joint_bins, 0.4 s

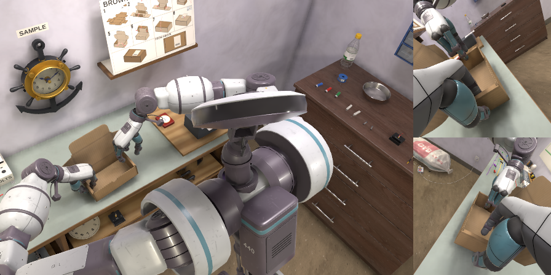R joints 85 38 -83 102 88 -58 -28, 608 -1 104, -5 -8 -100, 4 100 -8, 26, tips 21 26 153, 22 90 155, 9 54 93. L joints 59 54 -59 97 106 -56 -68, 609 190 35, 3 -18 -98, -3 98 -19, 0, tips 23 -43 152, 25 -67 153, 9 -56 78. Torso joints 516. Base. Camera -292 508 1367, 47 -49 -74, -63 -77 11

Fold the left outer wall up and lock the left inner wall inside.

128 128 128 128 128 128 128 55 128 128 128 128 128 128 128 128 128 128 128 128 128 128 128 128 0 128 128 128 128 128 128 128 128 128 128 128 128 128
